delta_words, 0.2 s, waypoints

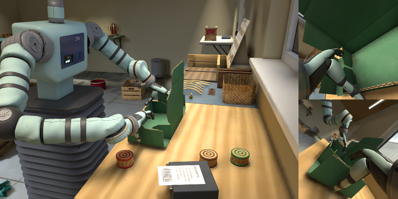R -25 411 790, 30 81 51, 42 -59 69, 81, tips 13 -10 103, 18 88 105, 4 90 106. L 47 422 1037, 3 100 0, -100 3 1, 81, tips 12 30 90, 17 -109 91, 3 -108 92. Base. Camera 1279, -1 35 94, 100 2 0

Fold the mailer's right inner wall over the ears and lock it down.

R right 1 down 8 away 1 tipright 1t500500500i500501500m500500500 L down 6 tipaway 0t501496503i500504503m501501500 B500500500
